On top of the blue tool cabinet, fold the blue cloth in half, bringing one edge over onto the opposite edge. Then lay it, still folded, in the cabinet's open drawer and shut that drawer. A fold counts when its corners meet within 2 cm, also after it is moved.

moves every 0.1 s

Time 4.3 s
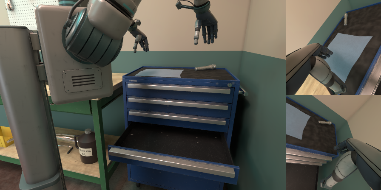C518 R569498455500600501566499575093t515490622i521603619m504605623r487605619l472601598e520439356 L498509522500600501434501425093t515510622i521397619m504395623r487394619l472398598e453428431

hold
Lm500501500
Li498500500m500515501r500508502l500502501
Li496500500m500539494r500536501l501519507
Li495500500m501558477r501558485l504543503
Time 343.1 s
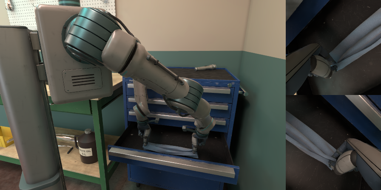C518 R568638444490598482520519596000t517543620i517558621m507533570r492528564l483531556e532536370 L504638462489591461476459412000t514455621i516440622m506467571r492471565l483469556e485505482

R501499502493500501500 L501500502485500505500
R501501501495500501500 L501501502488500504500
R500502501497500501500 L502502502493500502500
R500505502 L501505502
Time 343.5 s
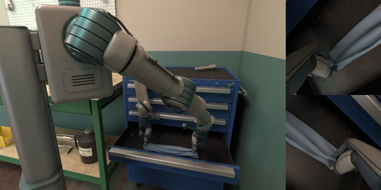C518 R569638444489596476520526594000t517543620i517558621m507533570r492528564l483531556e529536376 L504639462486584448477446419000t514455621i516440622m506467571r492471565l483469556e482504486

R501507502 L500507501500500500500
R500508502502500499500 L500507501504500499500
R500507502505500498500 L500506502508500497500
R501506502507500498500 L500505502512500496500
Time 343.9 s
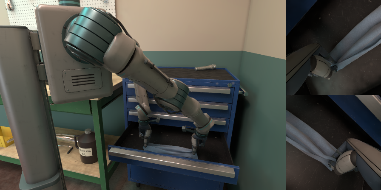C518 R569642445490598481521521596000t517543620i517558621m507533570r492528564l483531556e524539380 L504642464487588455476453415000t514455621i516440622m506467571r492471565l483469556e483507485

R501506502507500498500 L500505501515500496500
R501504501507500498500 L500504500516500495500
R501503501508501498500 L499503500517500494500
R500502500508501498500 L499502500517500494500
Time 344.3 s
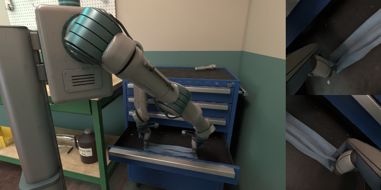C518 R569643446493599492522510597000t517543620i517558621m507533570r492528564l483531556e525541376 L504643464494597477474477406000t514455621i516440622m506467571r492471565l483469556e487510478

R500502500507500498500 L499502499516500495500
R501501500506500498500 L499502499514500496500
R500502500505500499500 L499502499512500496500
Rt503525487 L500501500508500497500
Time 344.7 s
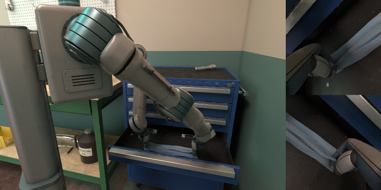C518 R569644446494600500522501598000t517543620i517558621m507533570r492528564l483531556e526543371 L504644464500600497473497404000t514455621i516440622m506467571r492471565l483469556e492514467

R500501500502501499500 L500501500505500499500
hold
R500500500500500500500
R500500500
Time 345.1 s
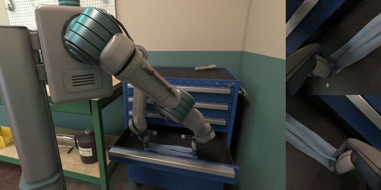C518 R569644446495600501522500597000t517543620i517558622m507533570r492528564l483531556e526543370 L505644465500600500473500404000t514455621i516440622m506467571r492471565l483469556e492515465

hold
hold
hold
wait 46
R500501499503500500500 L499501499503500499500
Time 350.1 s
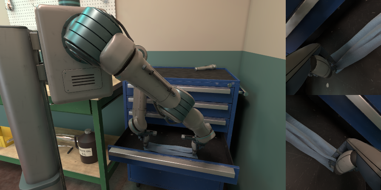C518 R569644447495600502522500598000t517543620i517558622m507533570r492528564l483531556e526543370 L505644465500600500473500404000t513455621i516440622m506467571r492471565l483469556e492515465

R499501498505500499500 L499502498505500498500
R499501497506500498500 L499502497506500498500
R499501497505500498500 L498502497505500499500
R499501495 L498502496503501499500
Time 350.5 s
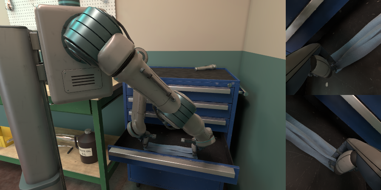C518 R569644445497600509522492597000t517543620i517558622m507533570r492528564l483531556e526545366 L504644464502600508473508404000t513454620i516440622m506467571r492471565l483469556e493517460

R499500495501500500500 L498502495
R498501493 L497501494
R497501494 L497501493
hold
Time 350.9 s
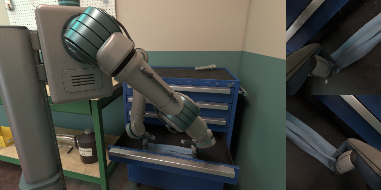C518 R568645443497599510522491597000t517543620i517558622m507533570r492528564l483531556e527546361 L504644461503600508473509404000t513454620i516440622m506467571r492471565l483469556e494518458

R500500499
hold
hold
hold
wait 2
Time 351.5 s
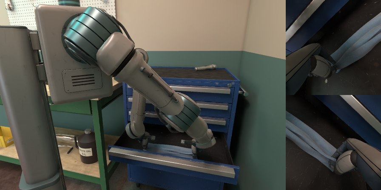C518 R568645443497599510522491597000t517543620i517558622m507533570r492528564l483531556e527545361 L504644461503600508473509404000t513454620i516440622m506467571r492471565l483469556e494518458

hold
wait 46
R500501500498500501500 L499502500499500501500
R500502500497500501500 L500502500497500502500
R500502501496500501500 L500501500495500502500
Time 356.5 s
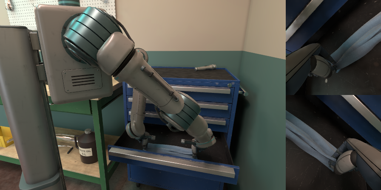C518 R568645443496600507522494597000t517543620i517558622m507533570r492528564l483531556e528545362 L503644461502600506473507404000t513454620i516440622m506467571r492471565l483469556e493518459

R500502501495500501500 L500501501495500501500
R500501500t501519491i504476490m500500503r500501501l500500502 L500502500497500501500
R500501499499500501500t499505498i501490497m500502510r499501505l500500505
Rt499494501i499500500m500502511r499502511l500500509 Lt505482490i504521493m500500502r500500501l500500502
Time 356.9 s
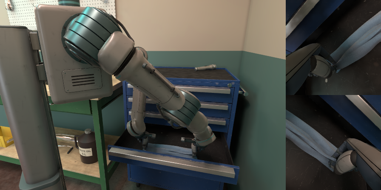C518 R568645443495600503522498597000t516543620i517558622m507533573r492529566l483531558e528543364 L503644461501600502473502404000t513454620i516440622m506467571r492471565l483469556e493517462

Rt499491502i500502501l499501512 Lt503497497i501510497m500499506r500500505l500500508
Rt499491502i500503501 Lt501509501i498501500m500499509r500499509l500500511
Rt498492502m500501503r500501503 Lt500511502i494498500m500498513l500500508
R500502499t498493501i499502500m500502506r500501502 Lt502511502i497498500m500498511
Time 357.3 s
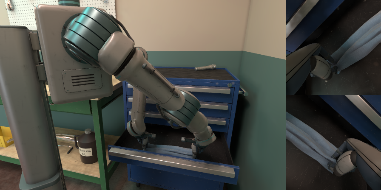C518 R568645443494600503523498597000t516537621i516561622m507535582r491531576l482531569e528543364 L503644461501600502473502404000t514460621i517441622m506466579r492471573l483469565e493517462

Rt498491501i499503500l500501502 Lt502512502i498496501r500499503l500499502
Rt498491501i499502500 Lt501511502m500499504l500499502
Rt498489501i499504500 Lt500512501i499496500m500499502r500499503l500499502
R499502499t498490501i499504500 Lt500509501r499499502l500499502
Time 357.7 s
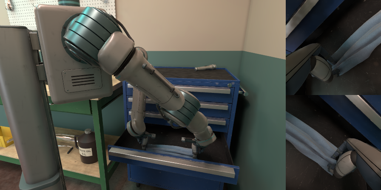C518 R568645443494600503523498597003t515532621i516563622m507536587r491531578l481532570e528543364 L503644461501600502473502404005t516471622i516437622m506464586r492470576l482468567e493517462

Rt499495501i499506501 Li500498500l500499504
Rt501509498i501495499m500499498r500499498l501500499 L500501500
Rt503521494i503483496m500498496r500499496l502499496 L500501500t499500500l500500502
R499501499t504530488i505472491m500498496 L501501500i500501500
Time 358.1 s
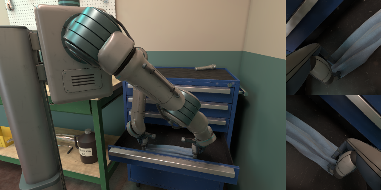C518 R568645442494600503523499597000t516536620i516560622m507535585r491531577l482532569e528543364 L503645461501600502473502404011t516476623i516435623m506464587r491469578l482468570e493517462

Ri504477491m500498496r500499496l502499496 L501501500t500490498i501507499m500501499r500500498l500500499
R500501500t502517492i503483494m500498496r500499496l502500496 L500501500t501483496i502514497m500502496r501501496l501501497
Rt501513494i502487496m500498496r500499496l501500496 Lt502478493i503519495l502501496
Rt501509496i501491497m500498496r500499496l501499496 L500501500t501486496i502512496m500502496r500501496l502501496
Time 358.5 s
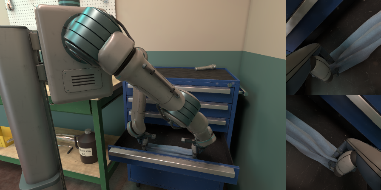C518 R568645442494600503523498597000t516541619i517557621m507534581r492530573l484531563e528544364 L503645461501600502473502404000t516463620i517446621m506465584r492469576l482469567e493517461

Rt500509498i500492498m500499496r500499496l500499496 L500502500t500492499i501506498m500502496r500501496l502500496
R500502500t500506500i501495499m500499496r500499496l501500496 L500502500t500494500i501504499m500502496r500501496l501501496
Rt500504500i500497499m500499496r500499496 Lt500496500i501503499m500501496r500501496l501501496
Rt500504500m500499496r500500496l500501499 L500502500t500498500i500503499m500501496r500501496l500500498
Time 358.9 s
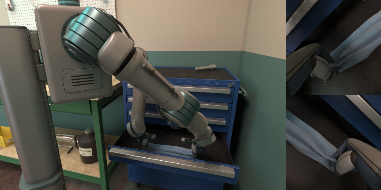C518 R568645442494600503523498597000t516541620i517557621m506533578r492529568l484531558e528544364 L503645461501600502473502404000t516462621i517444621m506467580r492471572l484470562e493517461

Ri501497499r500500498l500501501 Li500503499m500500498l500499500
R500501500t499500501i500499500m501500500r500501501l500501504 L500500500t500501500i499500500m500499501r500500499l500499502
Rt499493501i499505501m500502505r500501506l500500505 L500499500t499506501i499494501m500498506r500499503l500499504
R499501500t499487501i498509501m500502506l499501507 L500499500t499509501i498489502m500497509r500500505l499500504
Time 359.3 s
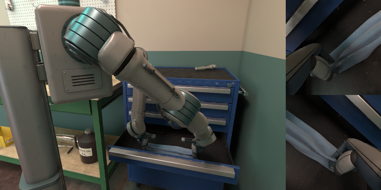C518 R568645443494600503523498597000t516540621i516560622m507534578r492529571l483531561e528543364 L503645461501600502473502404000t515465621i516441622m506466581r492470572l483469563e493517461

R499501499t499486501i499509501l499500505 L500499500t500509501i499489502m500497507r500500505
Rt499486501i499508501m500502507r500501503 Li499493501m500498504r500499503l499500502
R500501499t499489501i499505500m500501503r500501503l500500502 Lr499498503l500499506
Rt500491501i500504500m500501503l500501502 Lt500501500
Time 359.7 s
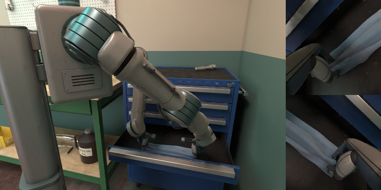C518 R568645442494600503523498597010t515527621i515569623m507535585r492530575l482531566e529543363 L503645461501600502473502404009t515472622i515432623m506464586r491469577l482469568e493517461

Rt500491501i500505500m500501502r499501503l500501505 Lt500503500i500497500
Rt500492501 Ll500499502
Rt500497500i500504500 L501501500i500498500
Rt501511498i501491499m500499499r500500499l501500500
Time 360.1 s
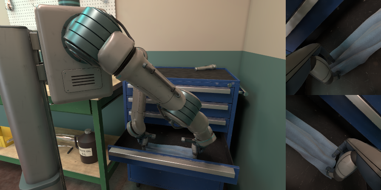C518 R568645442494600503523498597017t515523621i515573623m507536587r491531578l482532570e529543363 L503645461501600502473502404012t515475622i515430623m506464587r491468579l482468570e493517461

Rt502523494i503479496m500498496r501499496l501499497 L500502500
Rt503531489i504470492
Rt502522491i503478493m500498496r500499496l501499496 L500502500
R500501500t500510497i501491497m500498496r500499496l502500496
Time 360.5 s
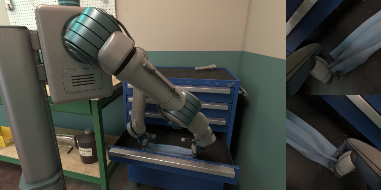C518 R568645442494600503522498597000t517540618i517556620m507534582r492530574l483531566e528543363 L503645461501600502473502404012t515475622i515430623m506464587r491468579l482468570e493517461

Rt500503500i501497500m500498496r500499496l502500496
R500501500t500500501i500501501m500499496r500499496l501500496
R501502500t500499501i500502501m500499496r500499496l500499496
Rt499502501i500499500m500499496r500499496
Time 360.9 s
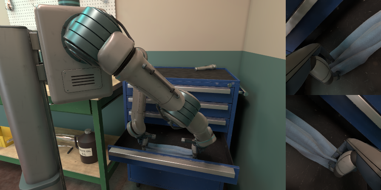C518 R568645442494600503523498597000t516539619i517557621m507532577r492529570l484531560e528544364 L503645461501600502473502404012t515475622i515430623m506464587r491468579l482468570e493517461

Rt499502501m500499497l500500498 Lt501503500i500497500
R499501500t499499501i499502500m500500501r500500499l500501501 L500501500t501504500
R499500499t499490502i499509501m500502507r499502505l500501505 Li500496500
R500500499t499484502i498514502r500501506l499502511 L500502500t500504501
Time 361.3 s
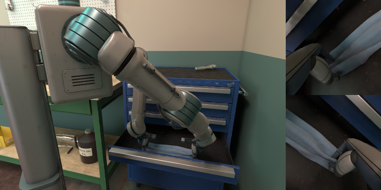C518 R568645442494600503523498597000t516536621i516561622m507533580r492530571l483531562e529543363 L503645461501600502473502404016t515477621i515427623m506464587r491468579l482468570e493517461

Rt499483502i499514501r500501504l499501509
Rt499485501i499511501m499503505r500501503 Lt500503501
Rt500489501i500507500m500501503r500501503l500501503 Lt500501500
Rt500491500m500501503 Lt500495499i500505500m500500499r500501498l500500499
